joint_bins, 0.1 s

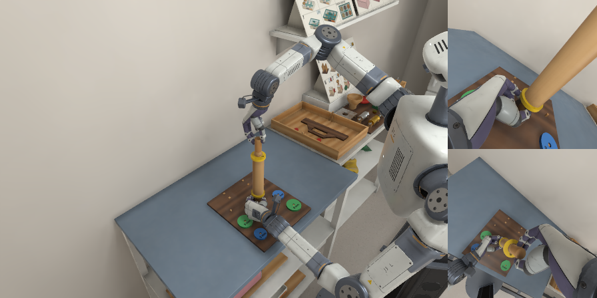R joints 123 35 -117 98 105 -81 94, 531 -147 363, -35 27 -90, 71 -55 -44, 23, tips 15 27 124, 24 67 125, 6 65 125, -10 43 56, -22 42 51. L joints 26 13 -57 78 55 -12 49, 532 -138 67, -6 -92 -38, -100 7 0, 11, tips 15 -27 124, 16 -61 125, 7 -45 63, -10 -42 56, -22 -41 51. Torso joints 857. Base. Camera 480 733 1009, 16 -77 -61, -99 -16 -5

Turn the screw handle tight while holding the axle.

131 125 123 127 136 124 172 22 128 128 128 128 128 128 128 128 128 128 128 128 128 128 128 128 128 128 128 129 128 128 0 128 128 128 128 128 128 128 128 128 128 128 128 128 128 128 128 128 128 128
